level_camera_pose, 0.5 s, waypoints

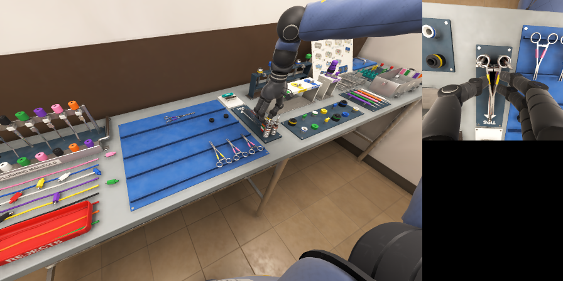R 250 460 619, 0 100 0, -90 0 -44, 16, tips 0 -19 177, 15 22 178, -15 18 178. Base. Head -14 44. Camera 538, 0 70 71, 100 0 0
R563615405500600500410500456016t500500500i500500500m500500500 B500500500 E500500

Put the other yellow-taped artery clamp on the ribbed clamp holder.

R560598403500600500410500456002t500510496i500490497m500493497 E501500
